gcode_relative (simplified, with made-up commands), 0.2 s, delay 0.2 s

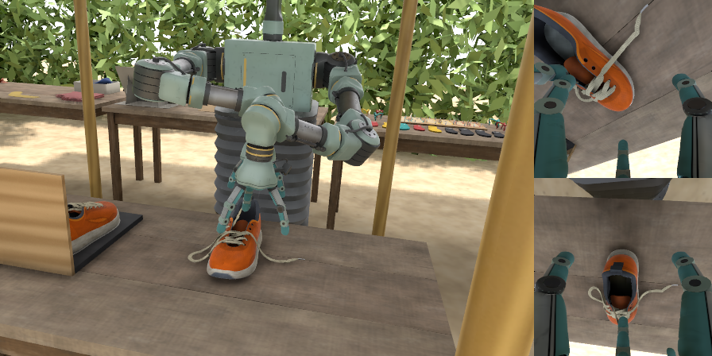R 375 11 126, 1 -9 -100, 53 85 -7, 142, tips 0 -82 147, 71 41 147, -69 40 147. L 548 33 126, 0 -8 -100, 20 98 -8, 142, tips 0 82 146, 69 -40 147, -71 -41 147. Base. Camera 1448 172 535, -94 -11 -32, -13 99 5

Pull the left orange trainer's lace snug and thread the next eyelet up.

T1 M100 (middle) -2.6 0.9 -1.1
T2 G91 G1 X0.5 Y-0.5 Z-0.5
